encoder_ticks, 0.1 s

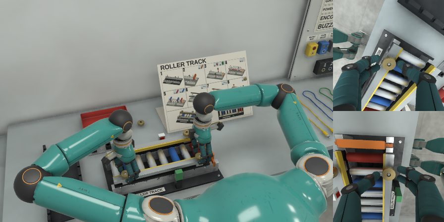R joints 115 45 -66 114 101 -96 -91, 392 -17 111, 0 0 -100, -100 -10 0, 37, tips 0 -27 145, 12 27 146, -12 26 147. L joints 102 90 -62 129 -74 92 90, 390 258 110, 1 1 -100, 90 43 1, 37, tips 0 28 145, 12 -27 147, -12 -26 146. Torso joints 405. Base. Camera -399 370 1003, 75 -25 -62, -31 -95 0
3355,2560,1297,3340,3196,956,1017,37,0,-27,145,12,27,146,-12,26,147,3212,3075,1347,3517,1201,3095,3075,37,0,28,145,12,-27,147,-12,-26,146,405,0,0,2048

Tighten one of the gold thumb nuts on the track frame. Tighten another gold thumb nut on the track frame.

3347,2555,1311,3339,3193,943,707,37,0,-28,145,12,26,146,-12,27,147,3236,3083,1320,3517,1208,3083,3381,37,0,28,145,12,-27,147,-12,-26,146,404,0,0,2048
